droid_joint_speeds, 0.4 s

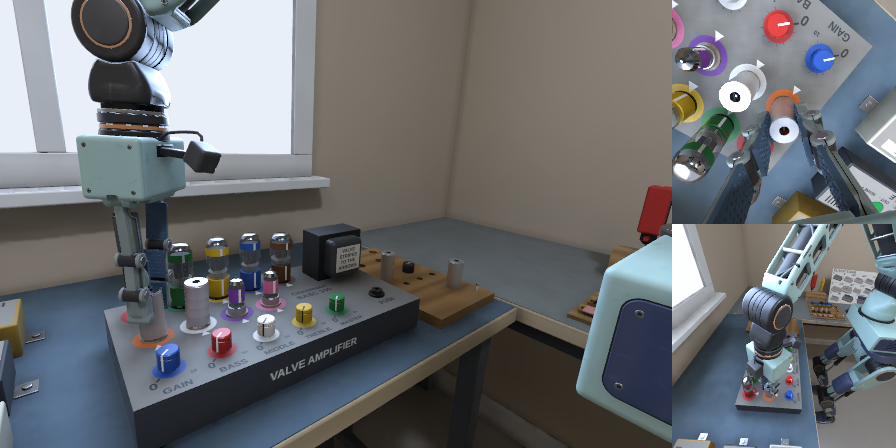R joints -18 48 26 91 -26 47 3, 470 323 107, 0 1 -100, -78 62 1, 27. Torso joints 389. Base. Camera 51 382 297, 76 -60 -24, -61 -79 5

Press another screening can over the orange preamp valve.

[-0.01, 0.04, -0.02, -0.02, -0.01, -0.03, 0.00, 0.90, -0.001, 0.000, 0.000, 0.000]
